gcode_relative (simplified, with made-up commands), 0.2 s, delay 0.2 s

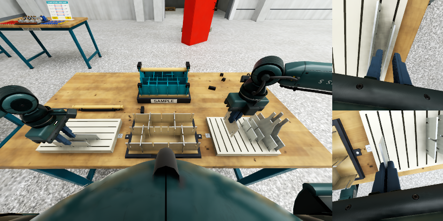R 386 -266 145, 0 -1 -100, 1 -100 1, 2. L 327 380 98, 0 0 -100, -100 0 0, 20. Base. Head 0 48. Camera 108 0 507, 67 0 -74, 0 -100 0

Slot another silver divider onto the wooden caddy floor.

T1 G91 G1 X-3.6 Y43.3 Z9.4 A0.0 B0.0 C0.0 S0.3
